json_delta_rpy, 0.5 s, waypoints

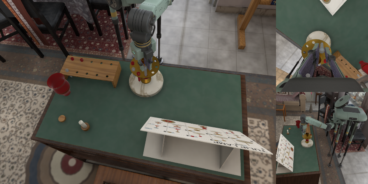R 669 346 246, 0 0 -100, 80 -60 0, 16. Base. Camera 1116 559 920, -41 -25 -88, -37 92 -9

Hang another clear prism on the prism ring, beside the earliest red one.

{"arm": {"position": {"x": -0.1, "y": 0.0, "z": -49.3}, "rotation": {"roll": -0.1, "pitch": 0.0, "yaw": 0.0}, "grip": 0.11}}
